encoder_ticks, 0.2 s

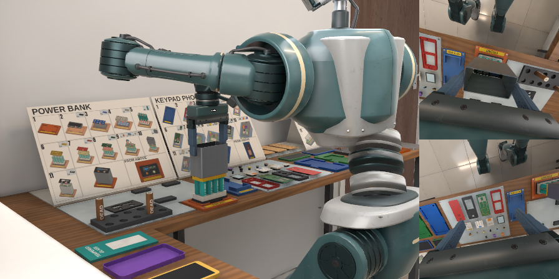R joints 90 43 -74 125 -81 103 -98, 347 -140 217, 0 0 -100, 0 100 0, 110. L joints 101 40 -101 124 95 -82 82, 355 122 150, 0 0 -100, 0 100 0, 94. Torso joints 342. Base. Camera -625 949 402, 75 -64 -17, -65 -76 -2
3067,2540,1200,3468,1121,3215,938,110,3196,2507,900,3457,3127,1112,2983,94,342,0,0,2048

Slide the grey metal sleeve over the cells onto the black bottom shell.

3067,2540,1200,3468,1121,3215,938,110,3168,2504,883,3457,3088,1131,2989,84,342,0,0,2048
